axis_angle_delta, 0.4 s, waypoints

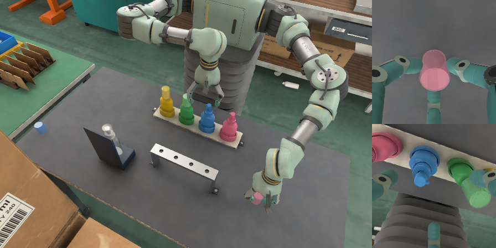R 387 59 201, 0 0 -100, -20 -98 0, 95, tips 0 -56 147, 48 28 147, -48 28 146. L 601 373 41, 0 0 -100, 71 -70 0, 34, tips 0 26 146, 21 -12 146, -21 -12 146. Base. Camera 1012 274 861, -56 -26 -79, -44 90 1

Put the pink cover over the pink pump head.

right position: 0.0 -10.1 0.4; rotation: -0.24 0.94 -0.22 0.2; gripper: 9.7; thumb: 0.0 -0.1 0.0; index: 0.1 0.1 0.0; middle: -0.1 0.1 0.0
left position: -1.0 -1.0 4.0; rotation: 1.00 0.06 -0.07 0.2; gripper: 1.6; thumb: 0.0 -1.0 -0.4; index: -1.3 0.7 -0.6; middle: 1.3 0.7 -0.6
base: 0.0 0.0 0.0
